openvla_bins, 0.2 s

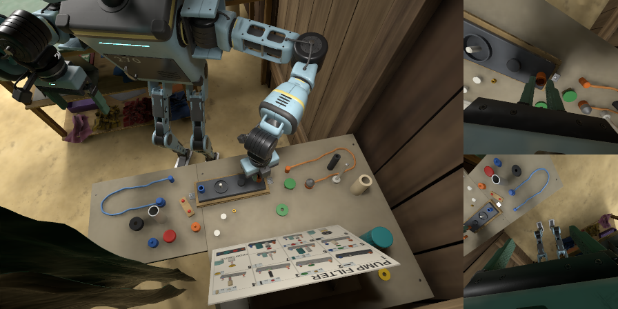R -386 -125 680, 5 48 88, -98 -12 12, 110. L 92 72 887, 6 49 87, 91 -38 15, 22. Base. Camera 889, -6 -48 -87

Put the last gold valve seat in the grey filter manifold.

128 128 128 128 128 128 255 127 126 122 128 128 127 51 128 128 128
